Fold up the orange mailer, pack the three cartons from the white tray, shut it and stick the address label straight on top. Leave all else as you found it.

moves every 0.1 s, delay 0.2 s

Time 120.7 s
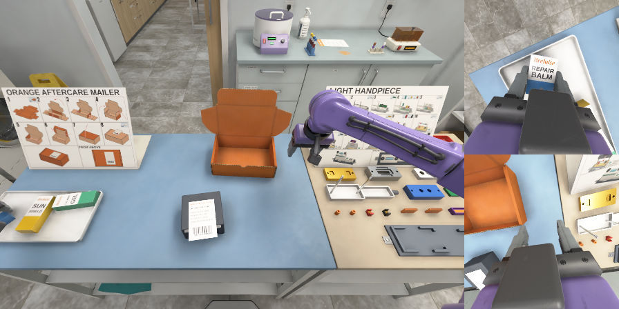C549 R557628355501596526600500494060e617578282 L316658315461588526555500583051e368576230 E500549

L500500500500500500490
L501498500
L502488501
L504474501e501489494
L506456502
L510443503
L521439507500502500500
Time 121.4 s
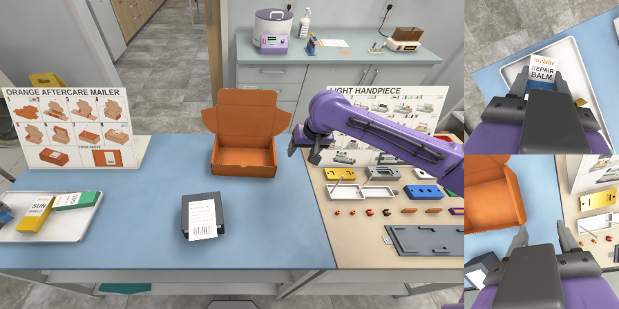C549 R557628355501596526600500494060e617578282 L316656315461588526555500583050e369575229 E500549

L532443512500503500500
L547458518500506500500
L559475524500508500500
L567488527500510500500
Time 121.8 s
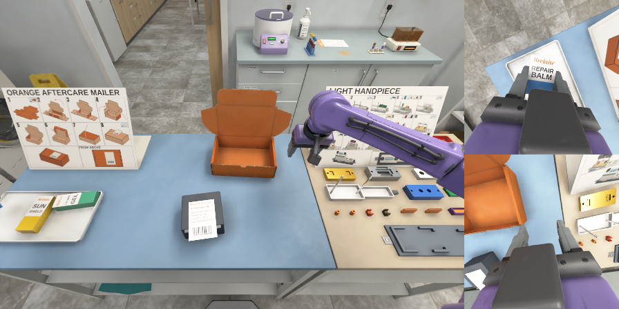C549 R557628355501596526600500494060e617578282 L322638317461588527557500582050e369571225 E500549

L570496529499511499500
L571498529500511499500
L571500529500511499500
L571500528500511500500
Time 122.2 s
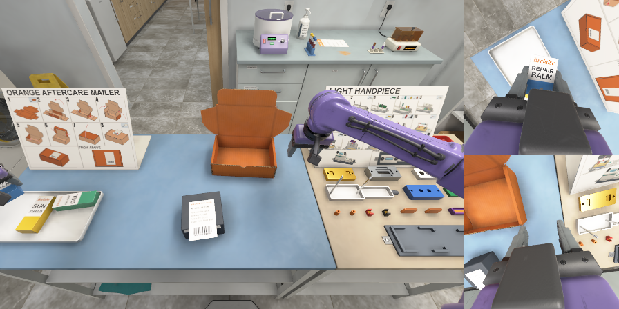C549 R557628355501596526600500494060e617578282 L341631325463588530564501577050e369571225 E500549

L571500528500511500500
L571500528500511500500
L568500527500510500500
L549500519500507500500
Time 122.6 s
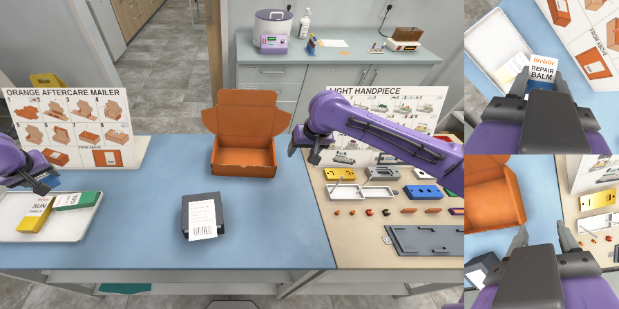C549 R557628355501596526600500494060e617578282 L364631334468588534573501568050e368577233 E500549

L528499511
hold
hold
hold
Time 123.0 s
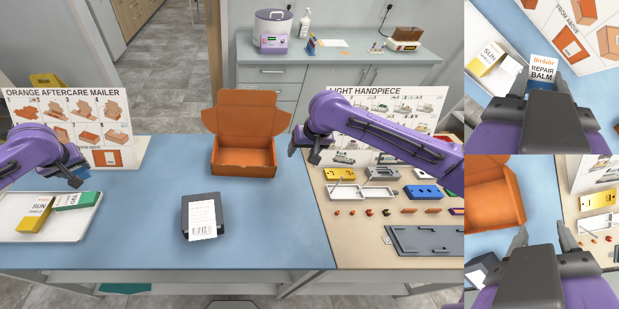C549 R557628355501596526600500494060e617578282 L382631341471588537579501561050e369583242 E500549

hold
L522500509500504500500
L544500517500507500500
L563500525500510500500e512526542
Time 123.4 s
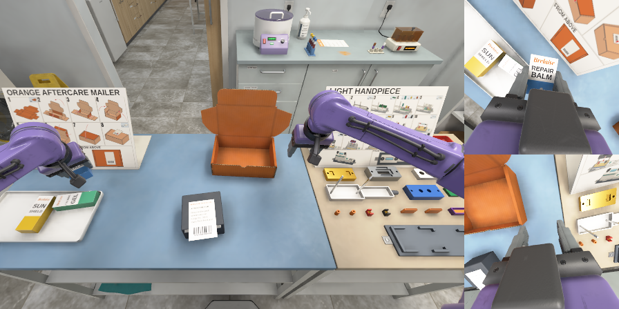C549 R557628355501596526600500494060e617578282 L383631342471588537579500561050e369583243 E500549

L570500528500510500500
L572500528500510500500
L572499527500510500500
L572499524501511500500e528520548
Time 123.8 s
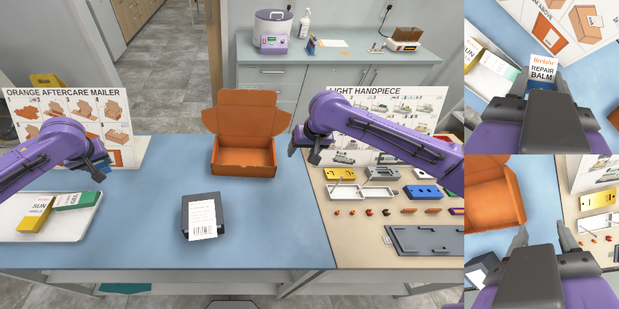C549 R557628355501596526600500494060e617578282 L398631348474588539584501554050e372589254 E500549

L573499522501511500500e531518546
L574500518501511500500e534516544
L574499516500511500500e536512542
L575499513500511500500e539511540
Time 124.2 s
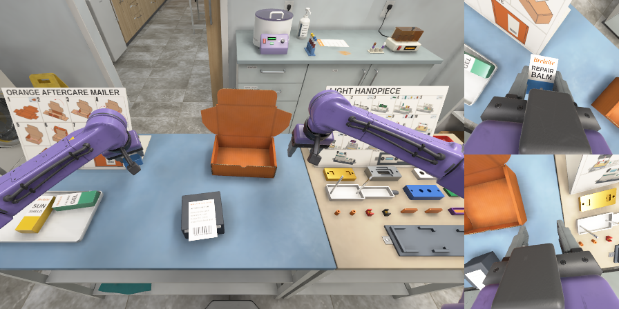C549 R557628355501596526600500494060e617578282 L422631357479588542590501544050e381596270 E500549

L575499512500511500500e542509538
L576499511501511499500e544508535
L576499511501511499500e546505533
L576500510501511499500e549504531
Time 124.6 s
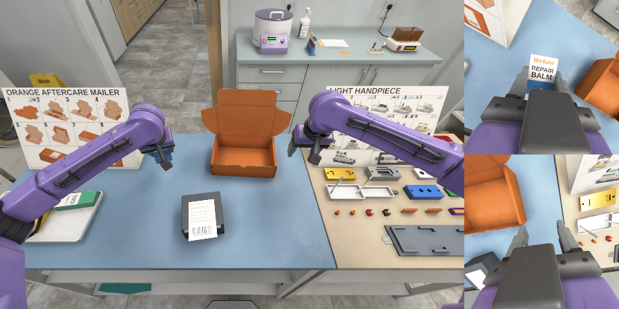C549 R557628355501596526600500494060e617578282 L446631362484589544594501533050e393600283 E500549

L575500510501510500500e551502528
L575499511500510500500e555502525
L575499511500511500500e557499522
L575499511501511500500e559497519
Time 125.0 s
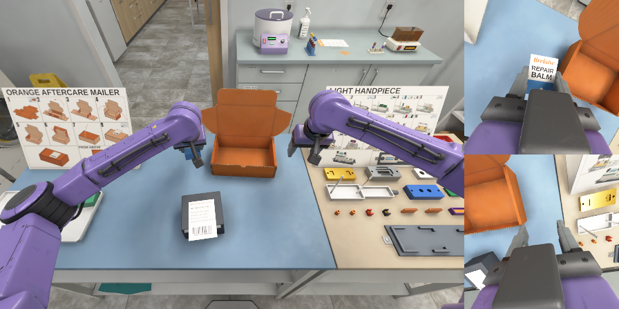C549 R557628355501596526600500494060e617578282 L470631365490589545598500522050e409601294 E500549

L575499511501511499500e559495515
R500500500 L575499511501511499500e561493511
L575500511501511499500e563491507
L575502511501511499500e564489502
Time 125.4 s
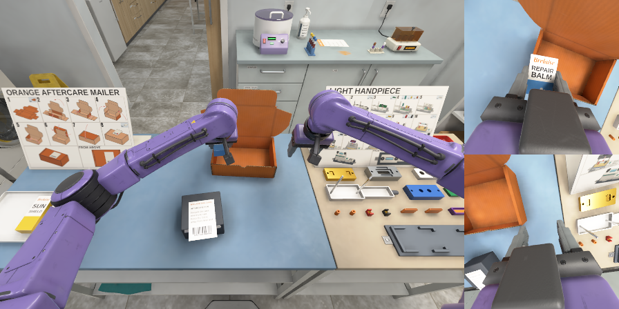C549 R557628355501596526600500494060e617578282 L498631370495589546600501509050e433600302 E500549

L571506510501510499500e565489498
L554517508501508499500
L534527505
L515524503
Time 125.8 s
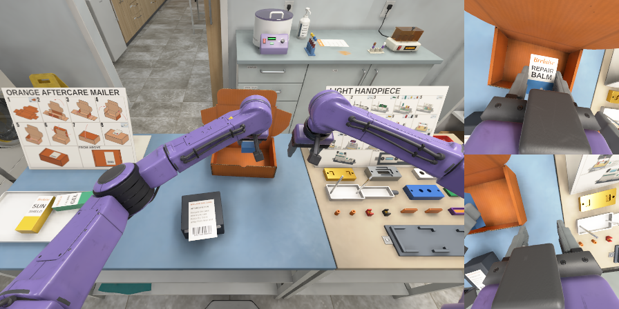C549 R557628355501596526600500494060e617578282 L519632373500589546600501498050e449597303 E500549

L504515502
hold
L499502500500500500500
hold
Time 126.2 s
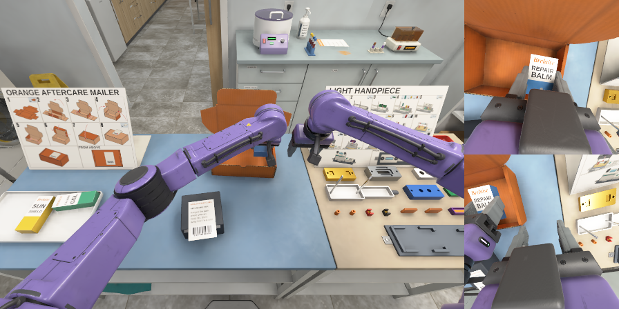C549 R557628355501596526600500494060e617578282 L528639374503588547600500494050e457597301 E500549

L500500500
hold
hold
L499516504
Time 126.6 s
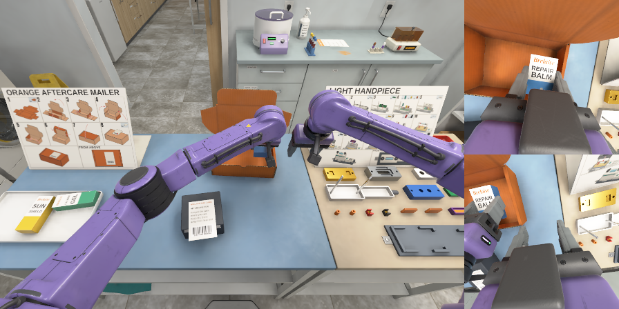C549 R557628355501596526600500494060e617578282 L528640374503588547600500494050e457597301 E500549

L498532507500499500500e506512495
L498542507
L499541505
L500533502
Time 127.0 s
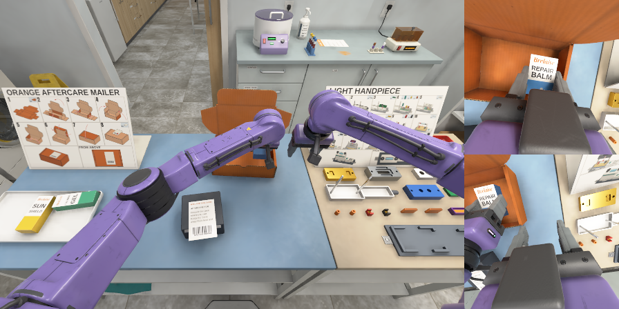C549 R557628355501596526600500494060e617578282 L527646376502589546600500495050e458598301 E500549

L499526501
L499518500
L499513500500500500510
L500508500500500500507
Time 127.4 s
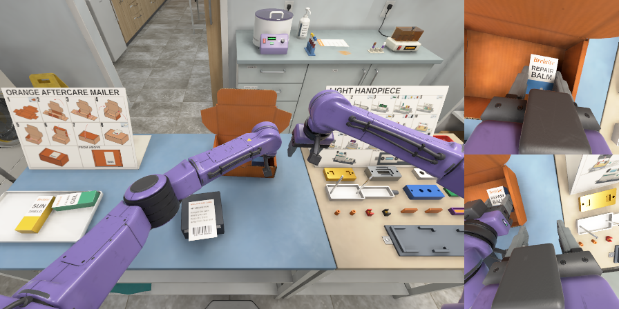C549 R557628355501596526600500494060e617578282 L527656377502589546600500495050e460602299 E500549

hold
hold
hold
hold
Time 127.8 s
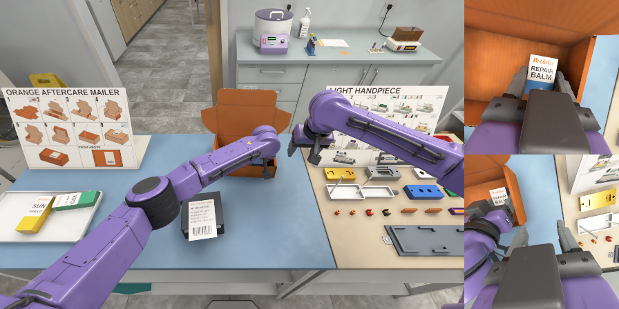C549 R557628355501596526600500494060e617578282 L527659377502589546600500495057e461603298 E500549

hold
L500496500
L500491500
L500482500e497497501
L499471499
L494456498
L485446495e476487510
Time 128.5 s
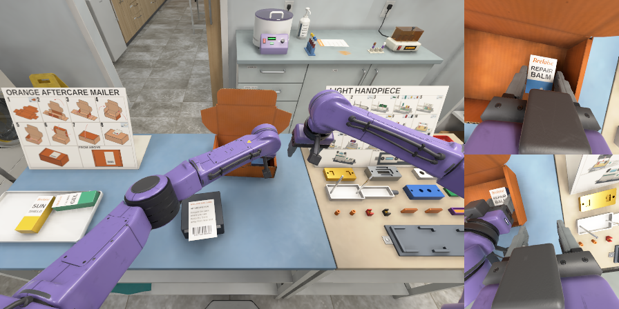C549 R557628355501596526600500494060e617578282 L527657377502589546600500495057e461602299 E500549

L468453489499500500500e458495510
L450468483498500500500e442504507
L437484479497500500500e431511501
L430494476497499500500e428513495
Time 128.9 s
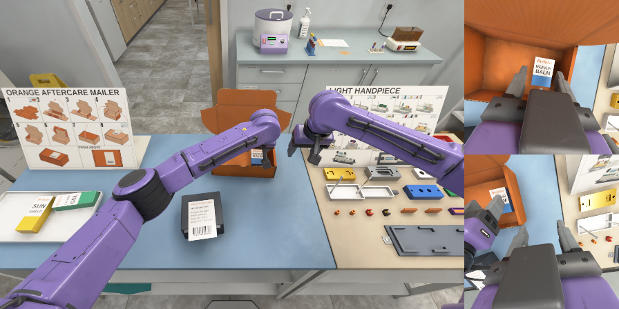C549 R557628355501596526600501494060e617578282 L523642375502588547600500495057e453599301 E500549

L428499475497499501500e428511489
L428501474497499501503e430508484
L428501474496499501500e433505480
L428501474496499501500e435503475
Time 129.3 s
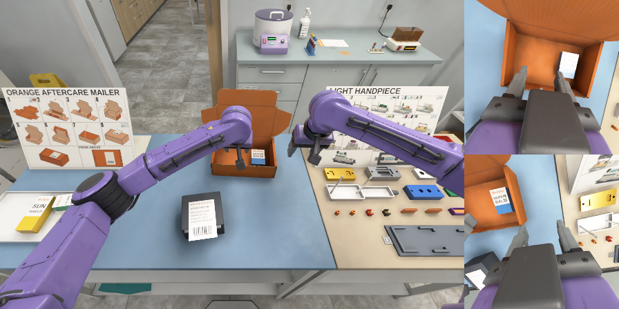C549 R557628355501596526600500494060e617578282 L503638368503589545600499495057e431603301 E500549

L428501475496499501500e438501471
L428501475496499501500e440499466
L428501475e442495462
L428501474496499500500e444491458
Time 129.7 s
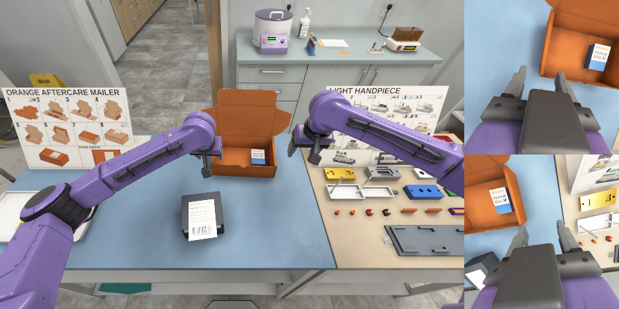C549 R557628355501596526600500494060e617578282 L477638359502591542600500496060e404604290 E500549

L428501474e447488454
L428501475496499500503e451486451
L428501475e455481448
L428501475496499501500e459478446
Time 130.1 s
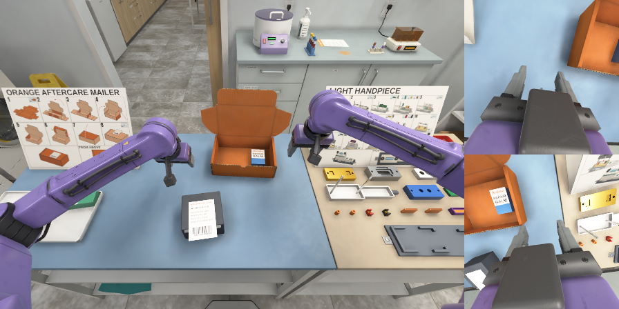C549 R557628355501596526600501494060e617578282 L457638352502592540600500497060e391603280 E500549

L428501474e463471443
L428501475497499500500e469467443
L428501475497499500500
L429501475497499500500
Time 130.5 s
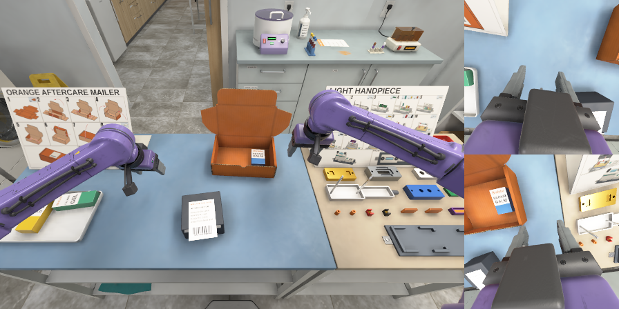C549 R557628355501596526600500494060e617578282 L434638344501593537600500497063e377596263 E500549

L429500475497499500500
L429499475497500500500
L429499475497499500500
L428499476497499501503
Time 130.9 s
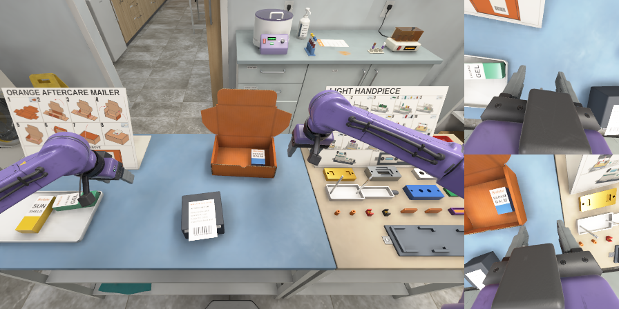C549 R557628355501596526600500494060e617579282 L411638336501594534600500498063e369584244 E500549

L429500476497499501500
L428500476
L429500475498499500500
L429500475497499500500e504485478
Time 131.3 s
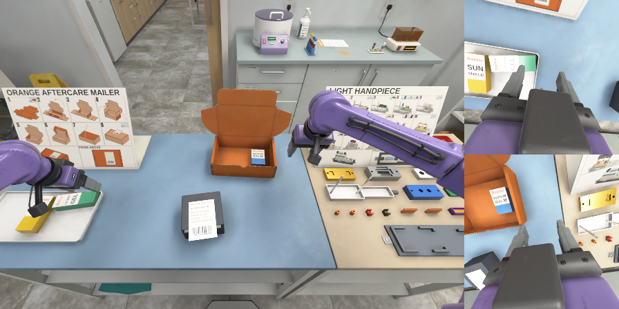C549 R557628355501596526600500494060e617579282 L388638328500595531600500499066e368575230 E500549

L429500475
L430501476497499501500
L439507479
L451512483
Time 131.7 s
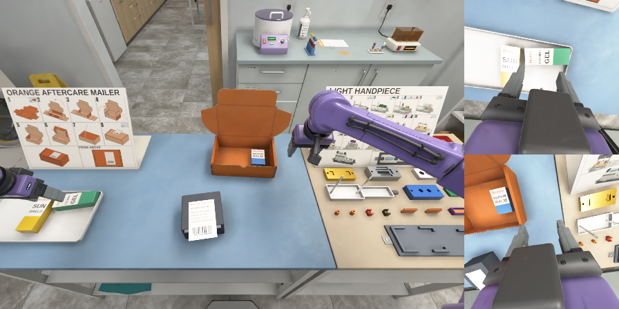C549 R557628355501596526600500494060e617579282 L365638320501596528600500499066e370570222 E500549

L469511489499500500500
L484507494
hold
hold
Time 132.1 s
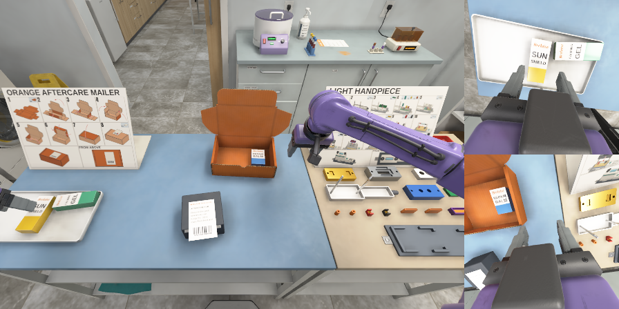C549 R557628355501596526600500494060e617579282 L348641314500597526600500500066e370570221 E500549

hold
hold
L501517501
L501534502
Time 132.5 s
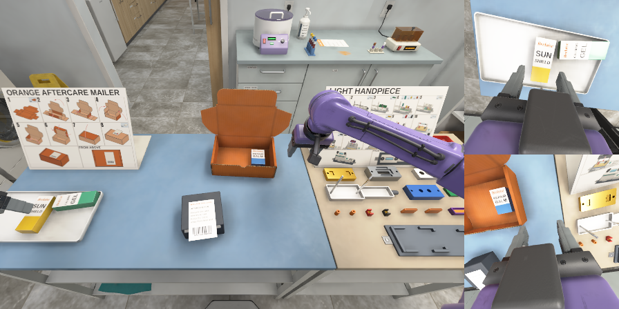C549 R557628355501596526600500494060e617579282 L346642313500597526600500500066e370570221 E500549

L502543503
L500540502
L500531501
L500524499
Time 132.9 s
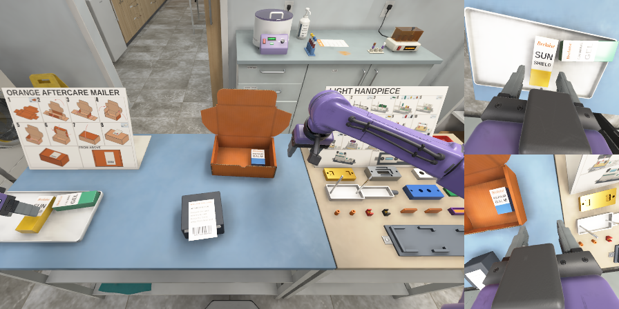C549 R557628355501596526600500494060e617578282 L346650314500597526600500500066e369572223 E500549

L501514499
hold
hold
L500500500500500500460
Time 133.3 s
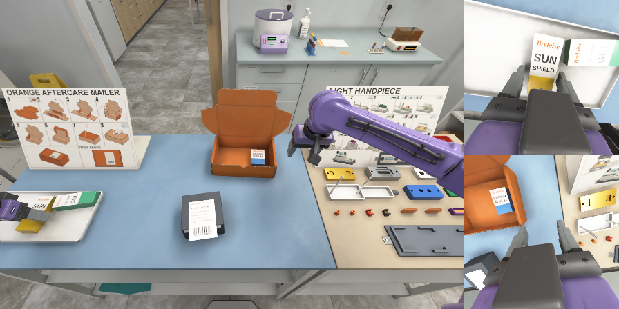C549 R557628355501596526600500494060e617578282 L346659314500597525600500500066e369574225 E500549

L500500500500500500460
L500500500500500500460
L500500500500500500490
L500500500500500500490
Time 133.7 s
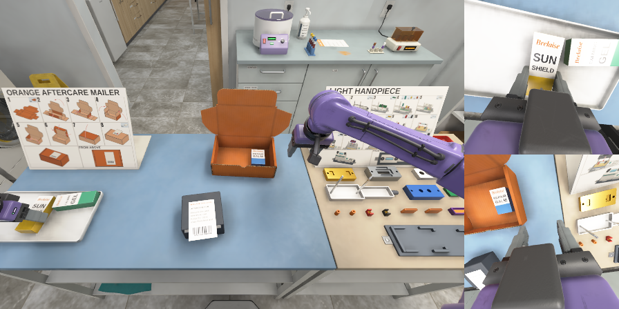C549 R557628355501596526600500494060e617578282 L346659314500597526600500500049e369574225 E500549

L500500500500500500490
L500498500
L502488501
L504475502
L507458502
L510446502e503487489
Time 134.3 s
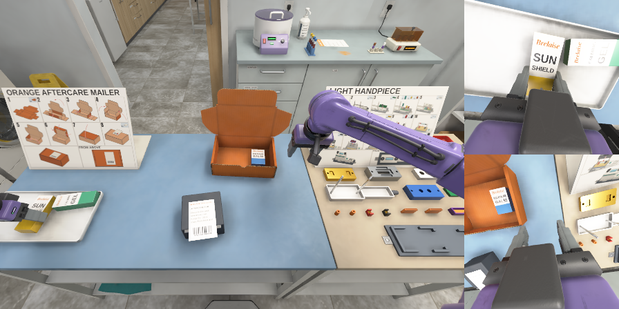C549 R557628355501596526600500494060e617578282 L347658314500597526600500500049e369574225 E500549

L521441504
L533444504
L549458505
L561474505
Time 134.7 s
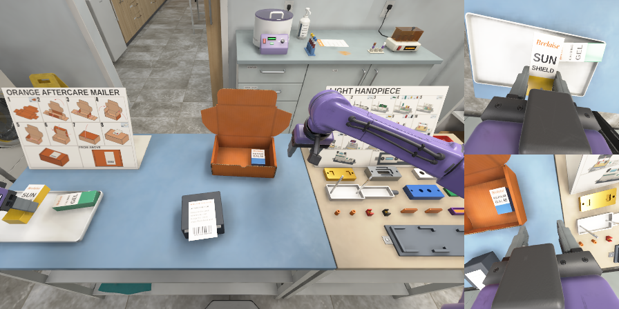C549 R557628355501596526600500494060e617578282 L351641315500597526600500500049e370570221 E500549

L569488505499501500500
L573496505
L574499505
L574500505500501499500
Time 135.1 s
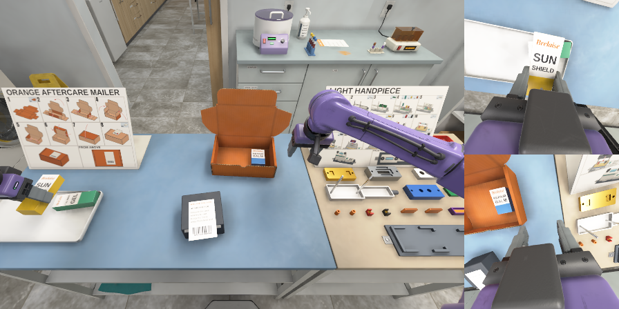C549 R557628355501596526600500494060e617578282 L370632317499597526600501500049e370568219 E500549

L574500505
L574500505
L574500504500501500500
L574500505
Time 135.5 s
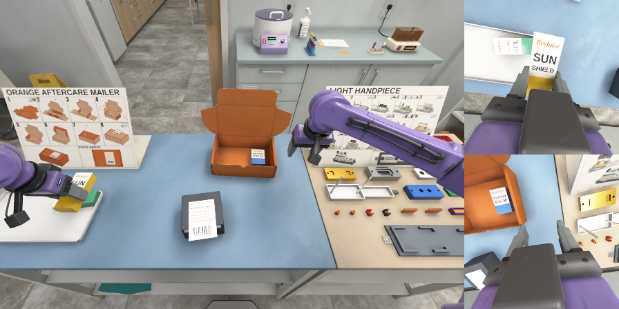C549 R557628355501596526600500494060e617578282 L394632319500597525600501499049e369571224 E500549

L573500507
L572499510500501499500
L571499516
L569499522
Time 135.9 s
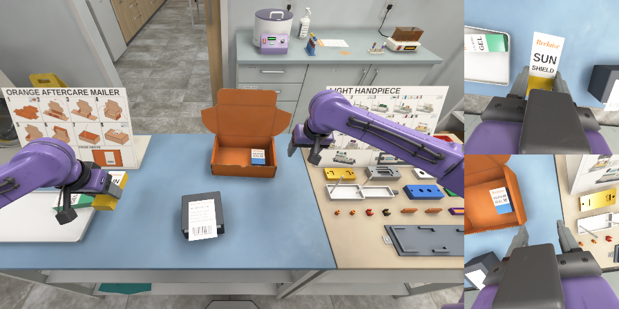C549 R557628355501596526600500494060e617578282 L417633321500597525600501498049e368579236 E500549

L566500529500501500500
L564500534
L563499537501501500500
L563499539501501500500
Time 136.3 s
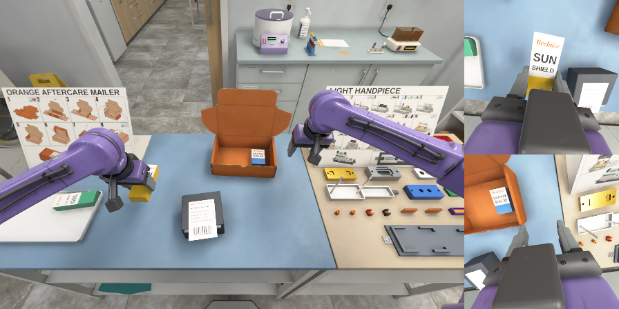C549 R557628355501596526600500494060e617578282 L439633328501597525600500498049e374590258 E500549

L562499539e550510557
L562500539501501500500e554508552
L562500539e557506546
L562500539e559503541
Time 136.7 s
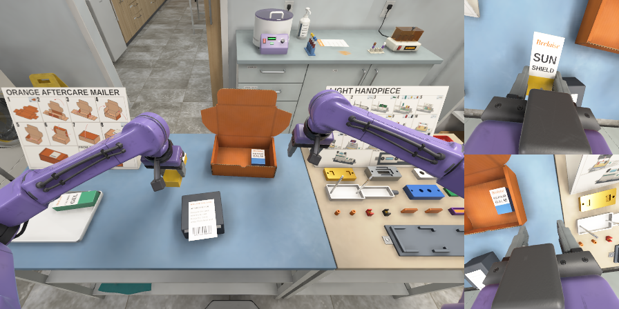C549 R557628355501596526600500494060e617578282 L460632341501597525600500497049e388595280 E500549

L561499539e561499536
L561500539501501499500e564499531
L561499540e567497526
L561500540e570496521
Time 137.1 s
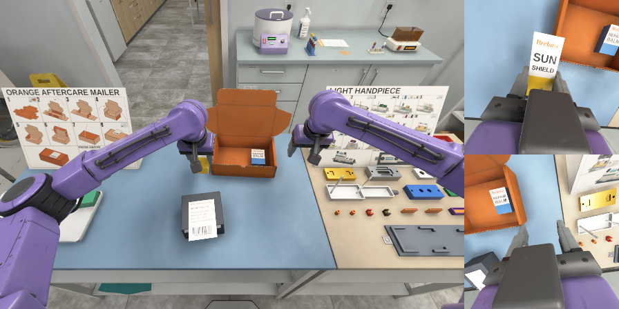C549 R557628355501596526600500494060e617578282 L480633354500597525600500496049e407597295 E500549

L561501539502501499500e572493516
L558505538e573492510
L544516529e557497504
L528525518e538505500
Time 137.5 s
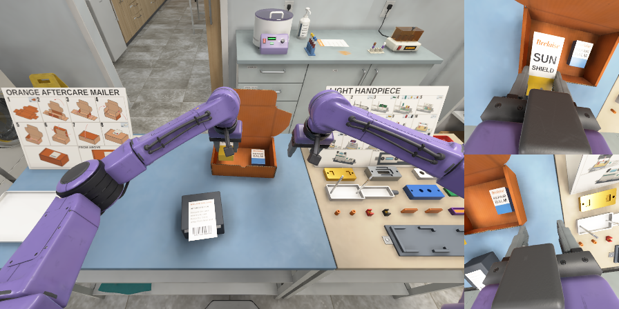C549 R557628355501596526600500494060e617578282 L500633366501597524600500495049e430595303 E500549

L512524509
hold
L499506502
L499502501500500500500
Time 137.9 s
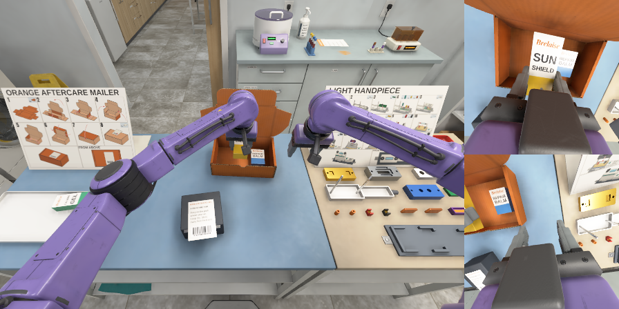C549 R557628355501596526600500494060e617578282 L509639372501597525600500495049e446595303 E500549

hold
L500500500
hold
hold
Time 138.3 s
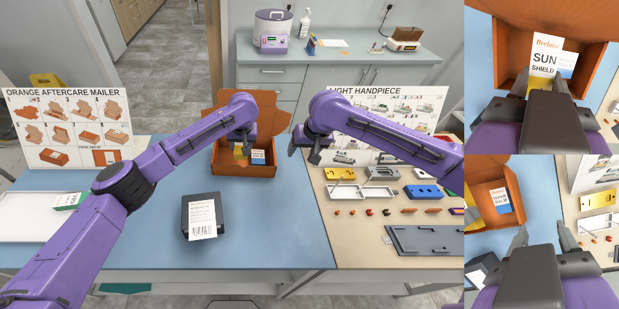C549 R557628355501596526600500494060e617578282 L509640373501597526600500495049e446596303 E500549

hold
L499499499
hold
hold
L499500500
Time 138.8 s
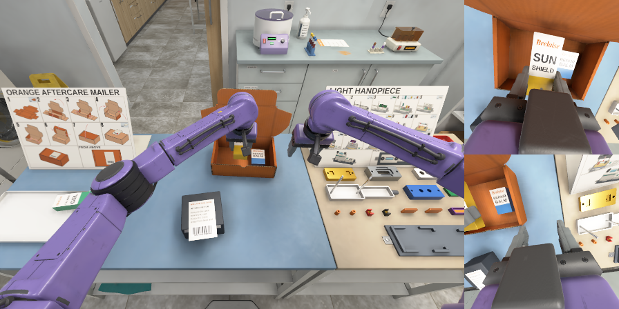C549 R557628355501596526600500494060e617578282 L509640372501597526600500495049e446596303 E500549

hold
hold
L500517501
L500533503500501500500
L500542503
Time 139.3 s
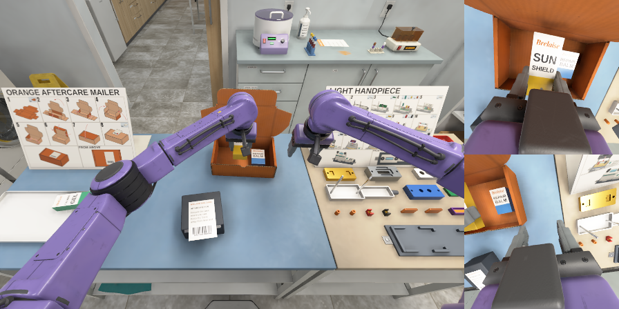C549 R557628355501596526600500494060e617578282 L509640372501597526600500495049e446596303 E500549

L500539503e506516496
L500532502e505514496
L501525501e505512496
L505517500
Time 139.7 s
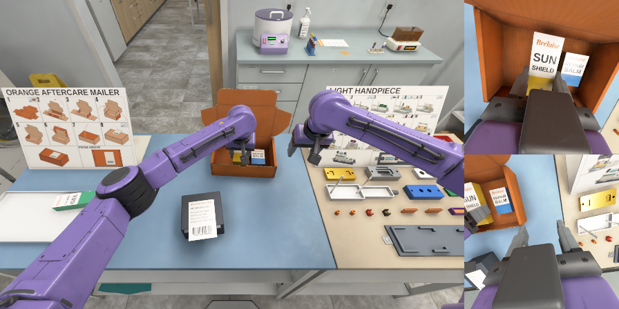C549 R557628355501596526600500494060e617578282 L509653373501597525600500494049e447599302 E500549

L509510499
L512505499
L513502499
L510501499
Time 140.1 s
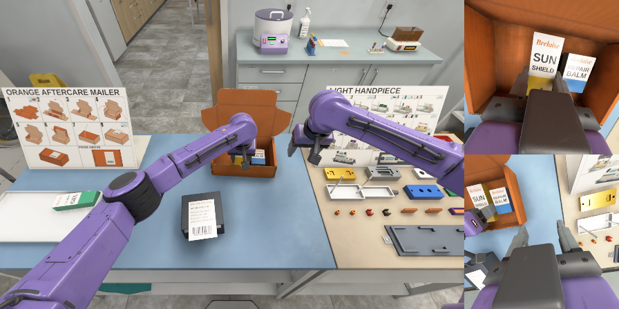C549 R557628355501596526600500494060e617578282 L511659374502597525600500494049e449602301 E500549

L506501500500500500510
L502501500500500500507
hold
hold
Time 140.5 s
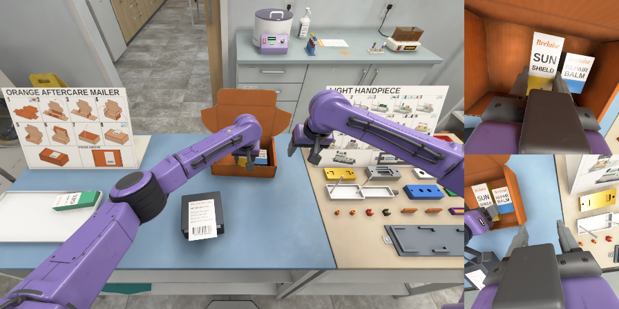C549 R557628355501596526600500494060e617578282 L514659373502597525600500494059e453602301 E500549

hold
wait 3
L500497500
L500492500
L500482500
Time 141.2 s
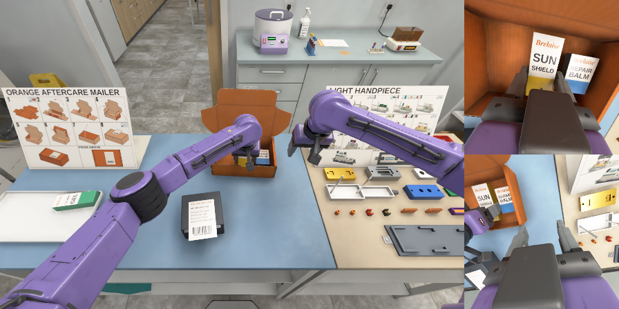C549 R557628355501596526600500494060e617578282 L514659373502597525600500494056e453602301 E500549

L499471499e495491503
L495456498e489487505
L487447495500501500500e479484507
L470453491500506501500e459491505
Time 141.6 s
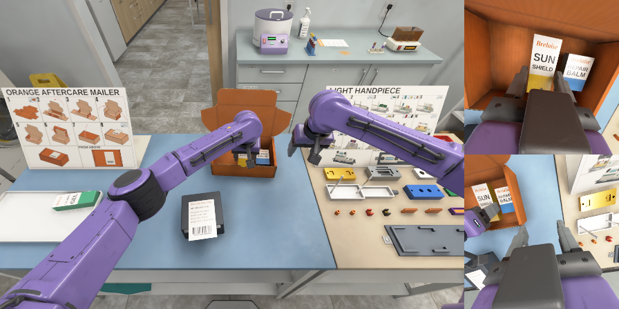C549 R557628355501596526600500494060e617578282 L514655373502597525600500494056e452600301 E500549

L453468485499512501500e441500501
L439484482499517501500e430509495
L432493480498519501500e427512488
L430498478498519501500e429512482
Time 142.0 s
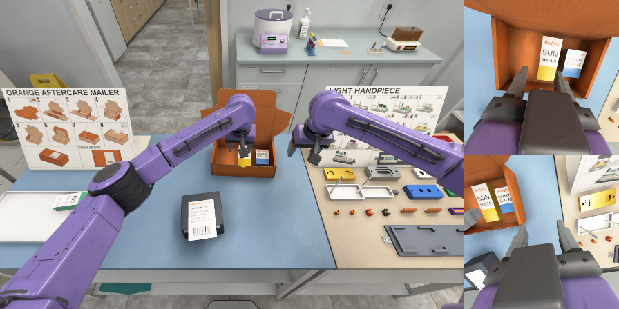C549 R557628355501596526600501494060e617579282 L506640371503597526599500489056e441597303 E500549

L430500478498519501503e432510477
L431501477498519501500e436507473
L431501477498519502500e440505469
L430501478498519502500e444503466
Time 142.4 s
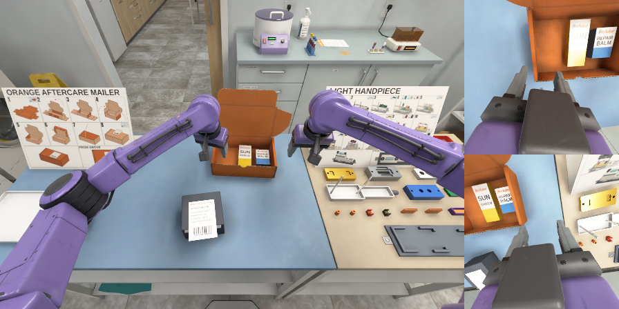C549 R557628355501596526600500494060e617578282 L485638365507597524595501469059e418601298 E500549

L430501478498520502500e447501463
L430501478498520501500e451499461
L430501478498519501500
L430501478498519501500e456486458
